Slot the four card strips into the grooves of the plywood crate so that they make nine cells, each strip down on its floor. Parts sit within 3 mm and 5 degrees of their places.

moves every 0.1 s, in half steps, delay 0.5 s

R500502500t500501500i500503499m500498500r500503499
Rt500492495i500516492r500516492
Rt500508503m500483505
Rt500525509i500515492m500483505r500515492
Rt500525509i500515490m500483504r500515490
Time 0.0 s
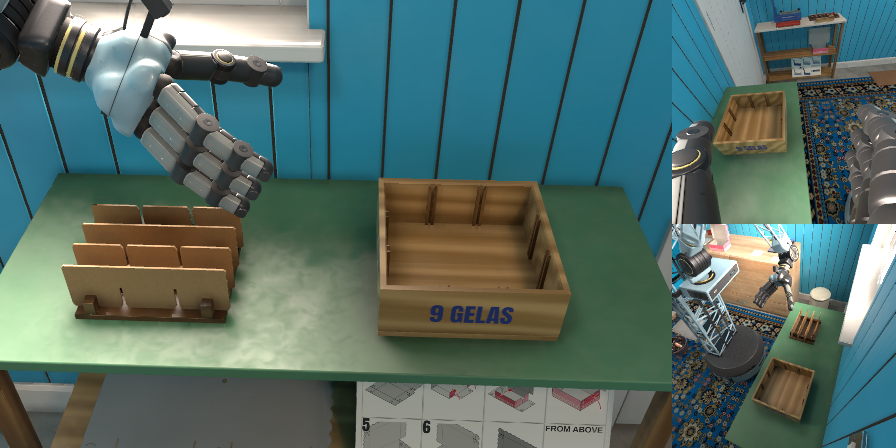C539 R477601420589546501493515401152t500408676i530590678m500590678r470590678e450477359

Rt500525507i500514490m500483503r500514490
Rt500525505i500514489m500483502r500514489
Rt500521504i500510493m500483502r500510493
Rt500518502i500506495m500483501r500506495
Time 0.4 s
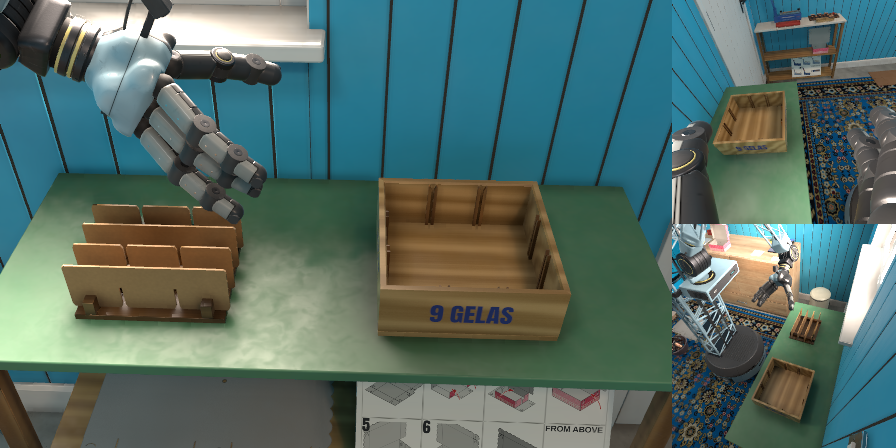C539 R477601420589546501493515401151t500408676i530603672m500582681r470603672e450477359

Rt500512500i500505496m500483500r500505496
Rt500509499m500483499
Rt500510499i500505495m500483499r500505495
Rt500512498i500505495m500484498r500505495
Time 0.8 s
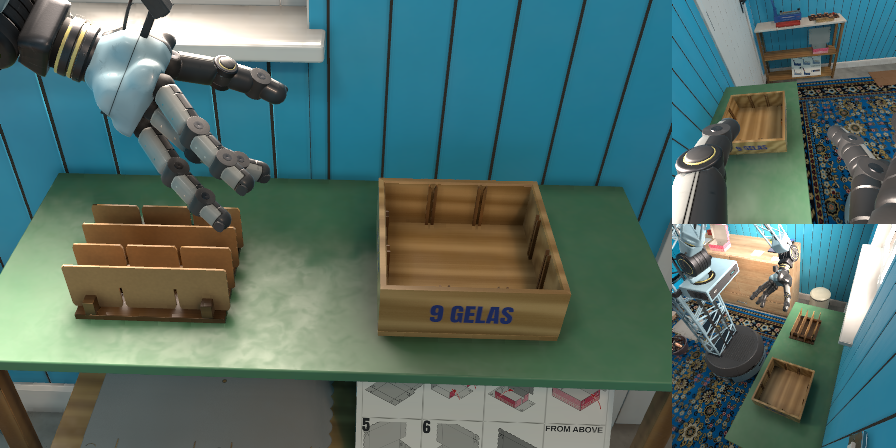C539 R477601420589546501493515401094t500441686i530621659m500558685r470621659e450477359

Rt500512498m500484498
Rt500511497m500488497
Rt500510497i500504496m500491497r500504496
R500504500t500510496m500494497
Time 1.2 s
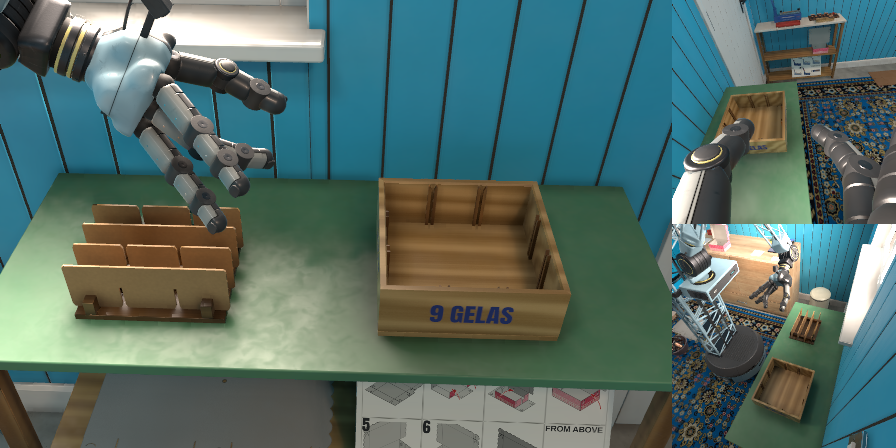C539 R477601420589546501493515401065t500453686i530623658m500541685r470623658e450477359

Rt500509496m500495497
Rt500509496m500496498
Rt500509495
hold
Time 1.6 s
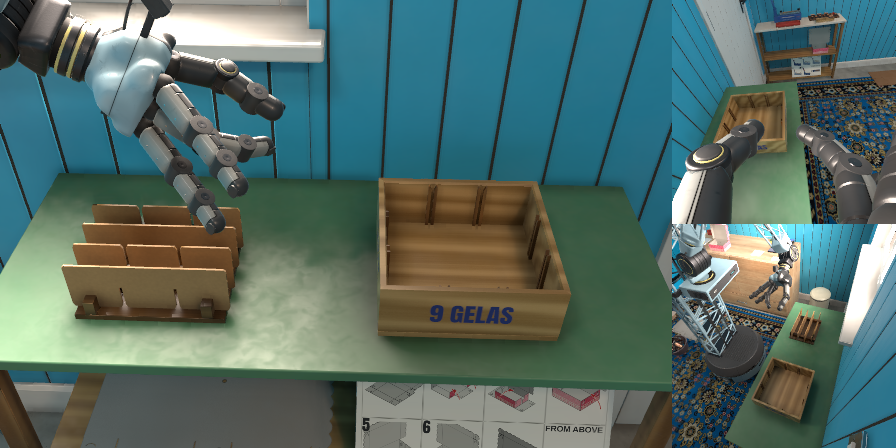C539 R477601420589546501493515401035t500465684i530624657m500523682r470624657e450477359

R498504500
R490516506500500502500
R478528514500500506500
R464546524498498514500
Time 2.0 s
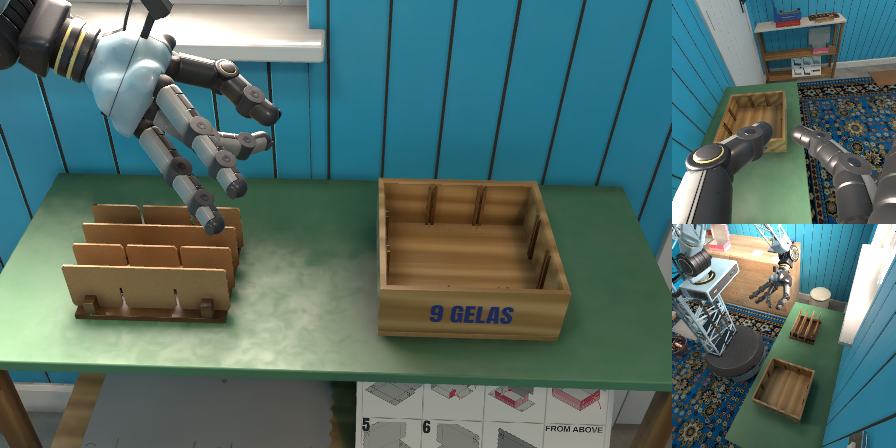C539 R477601420589546501493515401019t500476679i530625657m500518679r470625657e450477359

R454556532496496522500
R446566536496496530500
R442572540496496534500
R440574540496496536500
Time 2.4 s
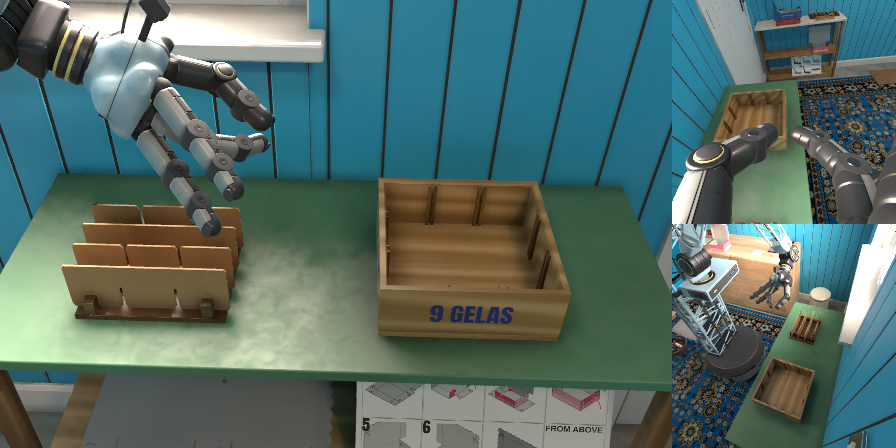C539 R475604421588548501492515401013t500481676i530625657m500517679r470625657e449479362

R442572540496494538500e532526526
R442572540496494538500
R444574540494494538500
R442574542494494538500
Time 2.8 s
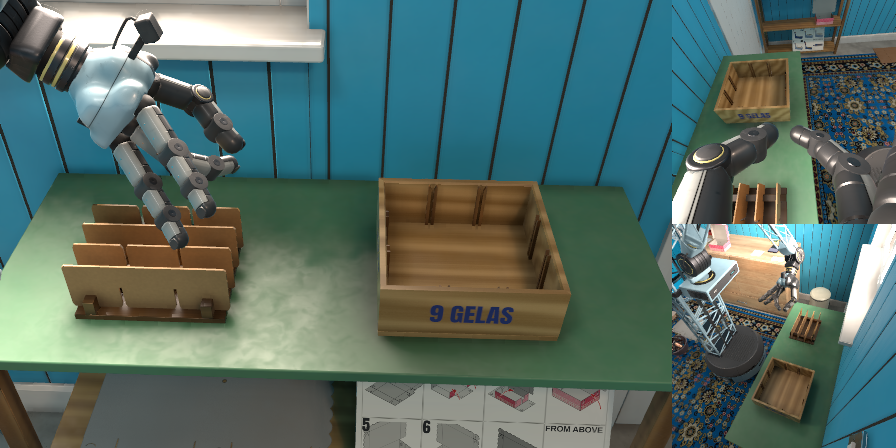C539 R465615428579561501492512401013t500481676i530625657m500517679r470625657e450483366

R442574540496496538500
R446570538496496534500
R450564534496496528500
R460552526498496518500
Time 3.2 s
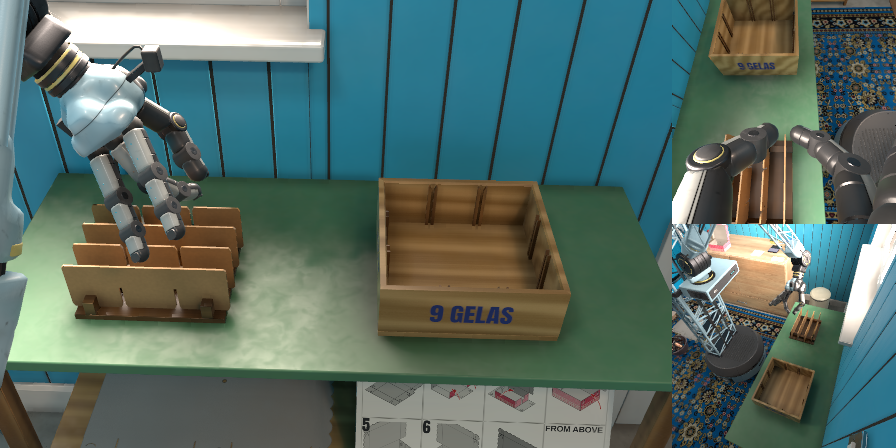C539 R452631436561579501493506400012t500481676i530625657m500517679r470625657e455490374

R472536520500498510500
R482522512e506516510
R490514506
R496508502
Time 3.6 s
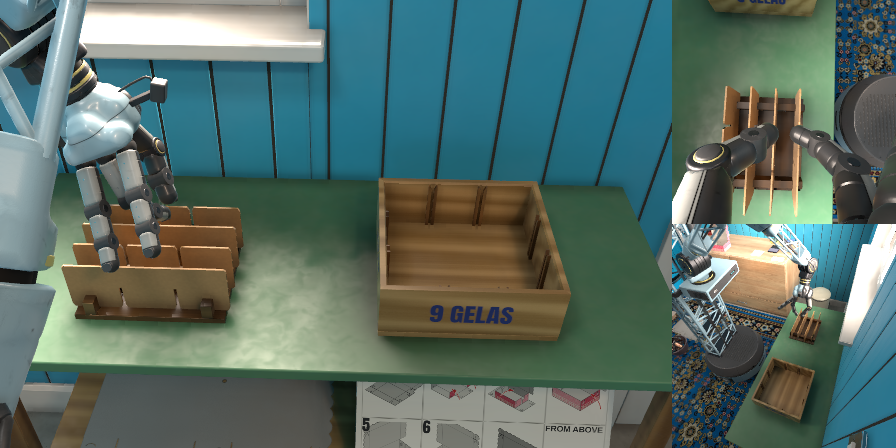C539 R439646445540591498495500400012t500481676i530625657m500517679r470625657e461500382

hold
hold
hold
R498516500
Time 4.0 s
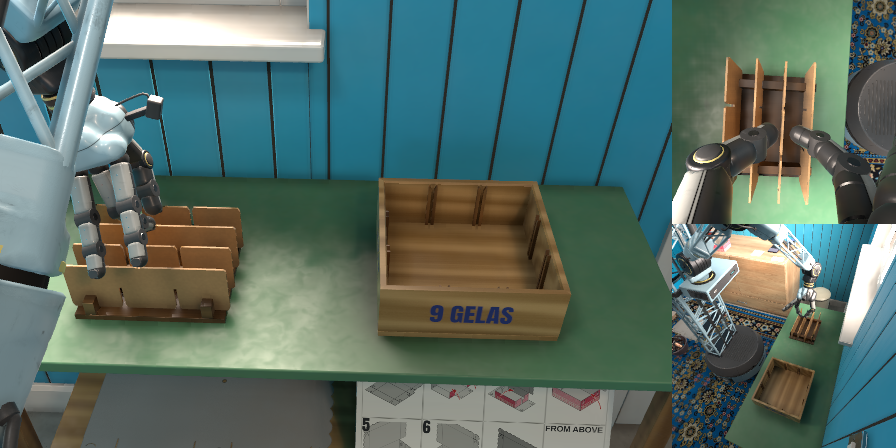C539 R434653448535594498496499400012t500481676i530625657m500517679r470625657e462508388

R494532502
R492548502502500500500
R494552500
R496544498
R498534502
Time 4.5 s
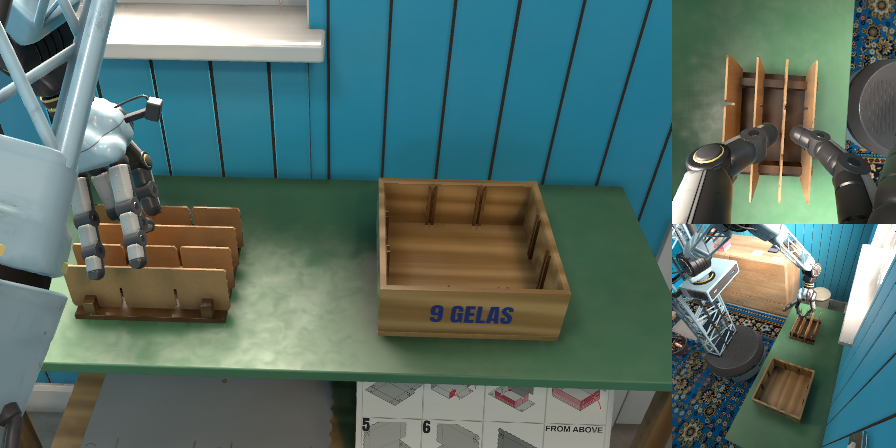C539 R433653448534594498496500400012t500481676i530625657m500517679r470625657e462508388

R498528500
R500524498
R500516500
hold
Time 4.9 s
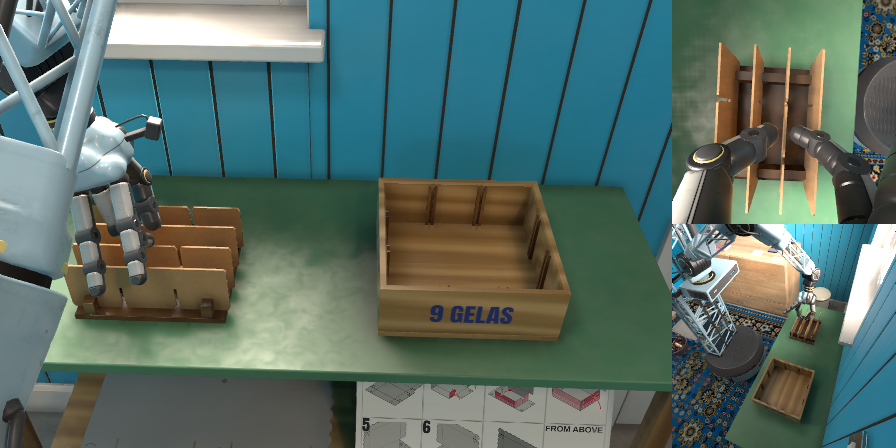C539 R432661449534594499496500400012t500481676i530625657m500517679r470625657e460513392

hold
hold
Rt500508499m500487495
hold
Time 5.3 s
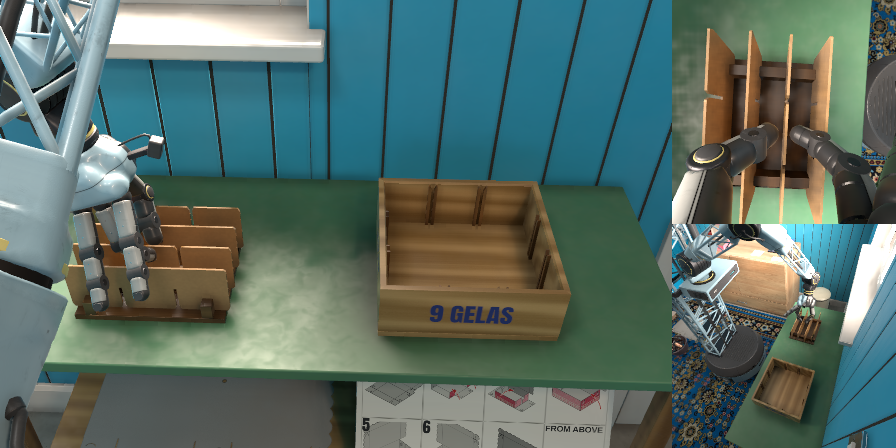C539 R432668449534594499496500400012t500481676i530625657m500517679r470625657e459517394

hold
Rt500505499m500492497
Rt500507498m500488495
Rt500509497m500486493
Rt500511496m500486493
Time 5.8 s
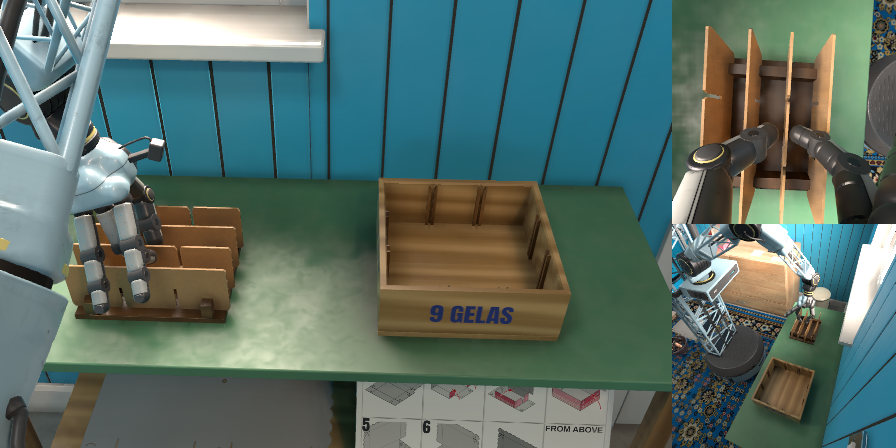C539 R432668449534594499496500400010t500482676i530625657m500515678r470625657e459517394

Rt500513495
Rt500514493
Rt500515493
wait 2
R500484500
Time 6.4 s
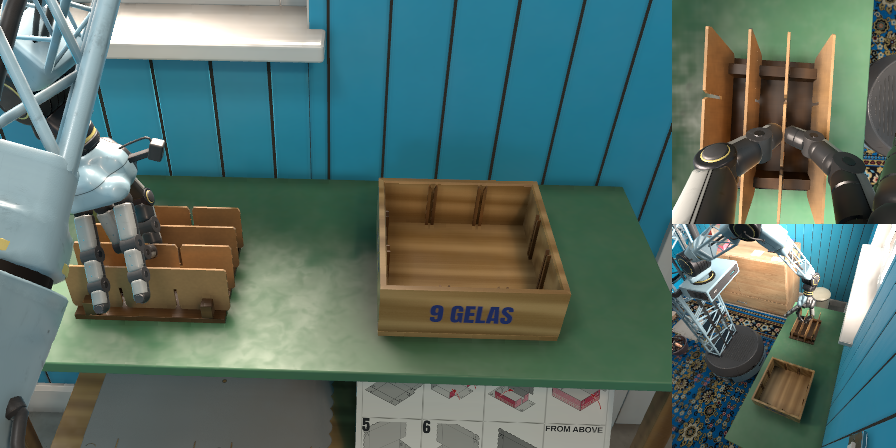C539 R432668449534594499496500400000t500488676i530625657m500509676r470625657e459517394

R500466500
R500452500
R500446498e516464474
R500430500
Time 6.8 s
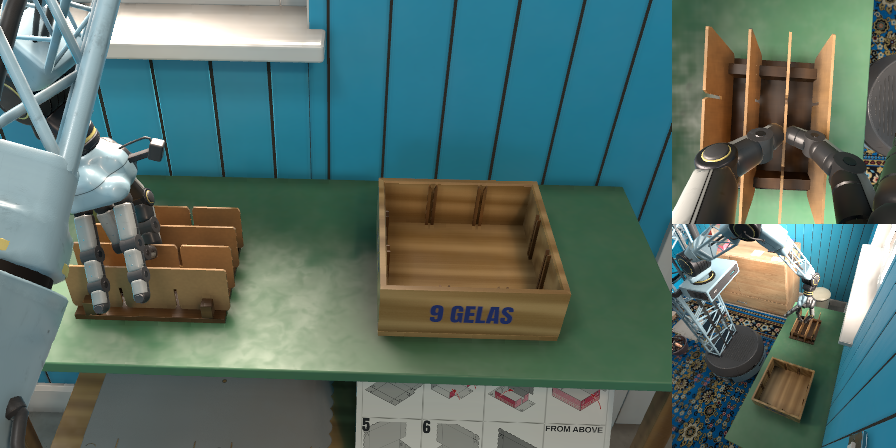C539 R432668449534594499496500400000t500489675i530625657m500510676r470625657e459517394

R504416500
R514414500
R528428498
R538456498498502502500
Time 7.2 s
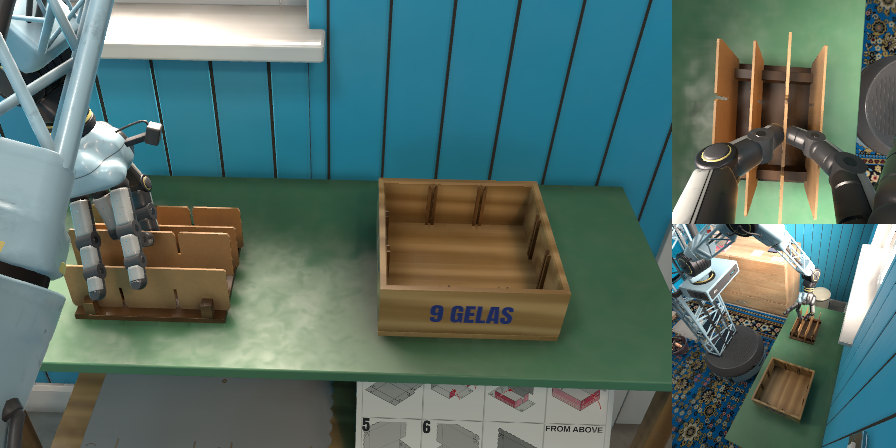C539 R432660449534594499496501400000t500489675i530625657m500510676r470625657e460513392

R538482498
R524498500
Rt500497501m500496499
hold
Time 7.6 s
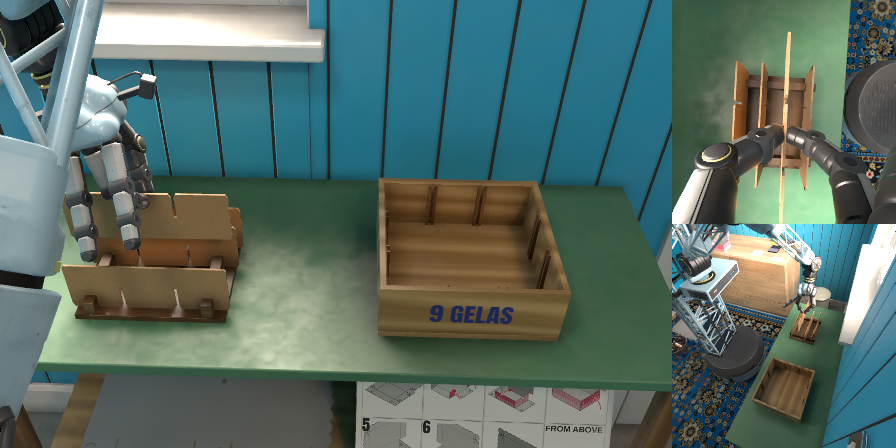C539 R435641449534594500496501400000t500490675i530625656m500510676r470625656e464500382

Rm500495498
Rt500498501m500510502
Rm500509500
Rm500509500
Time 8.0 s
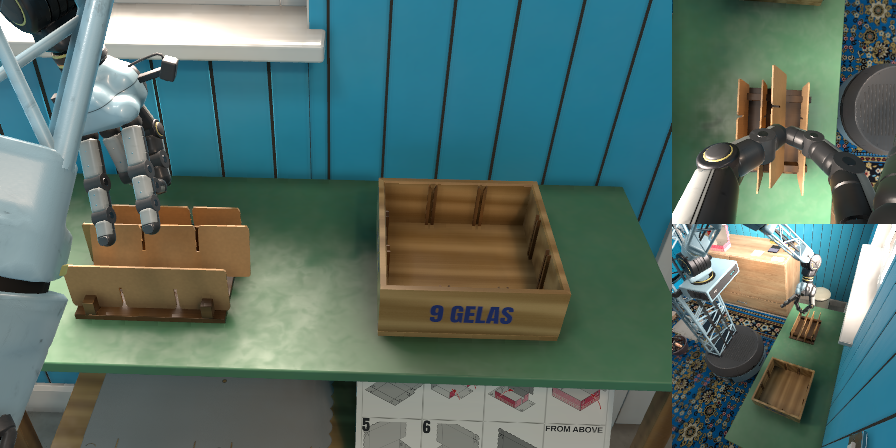C539 R440639448533594499496500400000t500492674i530625656m500509675r470625656e467498379

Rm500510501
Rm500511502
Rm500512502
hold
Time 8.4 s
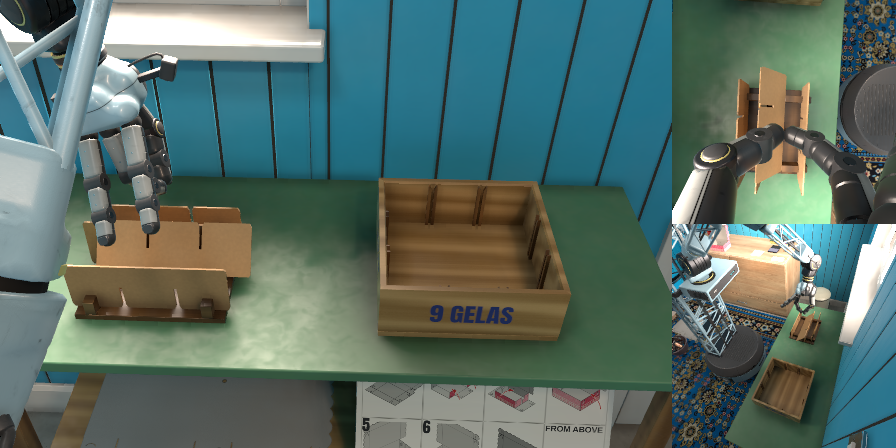C539 R440639448534594499495500400003t500488676i530625656m500514677r470625656e467498379

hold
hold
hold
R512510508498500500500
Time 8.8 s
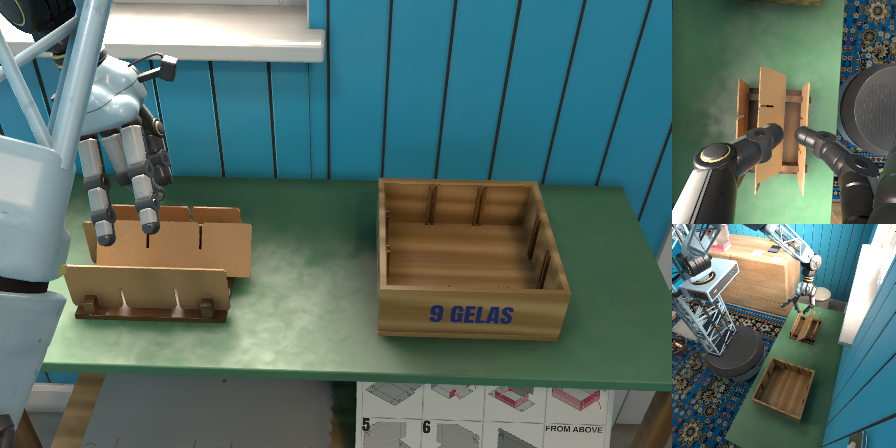C539 R440639448534594499495500400014t500488676i530625656m500524678r470625656e467498379

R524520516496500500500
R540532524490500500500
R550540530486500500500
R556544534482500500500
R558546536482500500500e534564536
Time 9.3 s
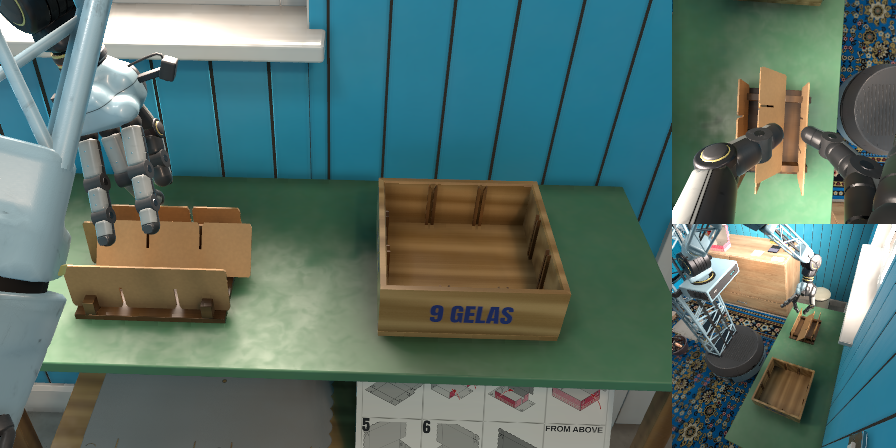C539 R440639449534594499495500400020t500487676i530625656m500530678r470625656e467499380

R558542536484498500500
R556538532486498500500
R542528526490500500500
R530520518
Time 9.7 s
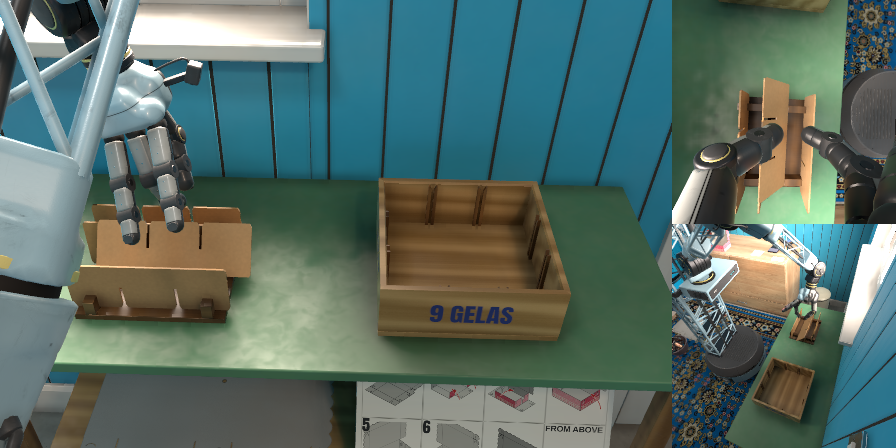C539 R447644453534594492495493400020t500487676i530625656m500530678r470625656e471506384

R520512510500500500500
R512506506
R504504504
hold
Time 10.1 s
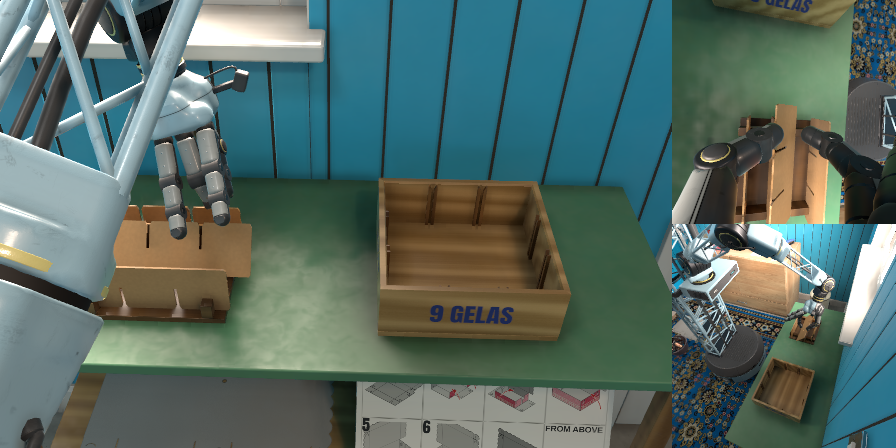C539 R461653461533592479496479402020t500487676i530625656m500530678r470625656e478522393

R500502500
hold
hold
R502512496
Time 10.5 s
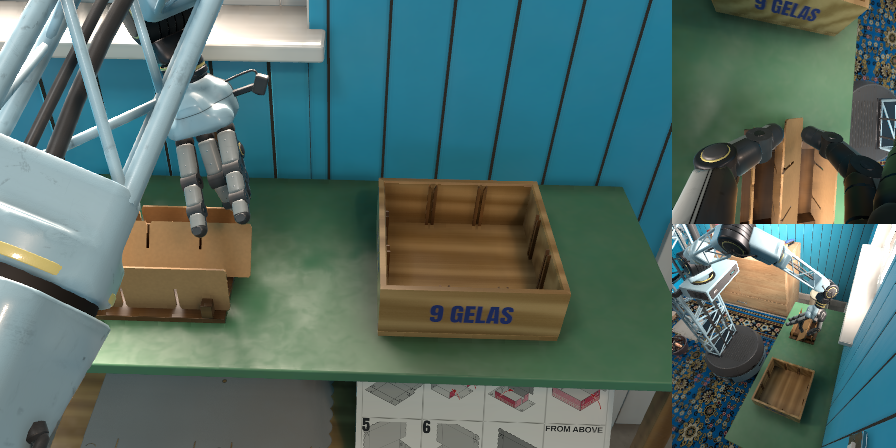C539 R465655463533592478496478402020t500487676i530625656m500530678r470625656e479524394

R504520492
R504530492
R502534494
R500536494
R500532494
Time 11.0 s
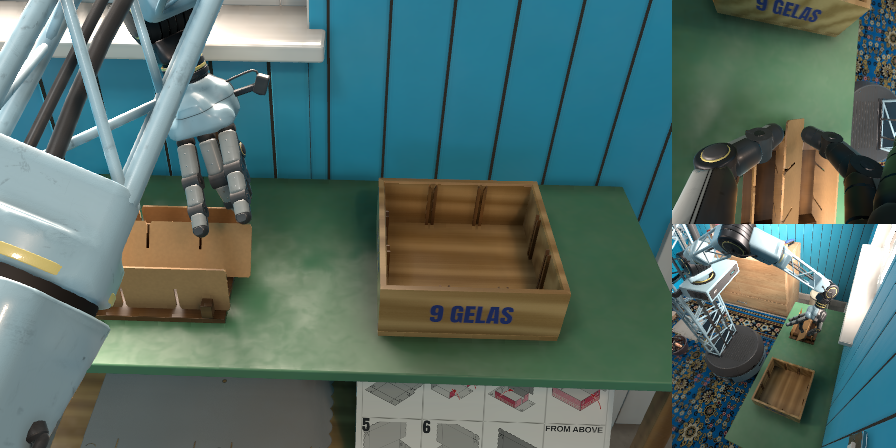C539 R465656463533592479496479402020t500487676i530626656m500530678r470626656e479524394

R500522490
R498512486
R498502486
R500494486
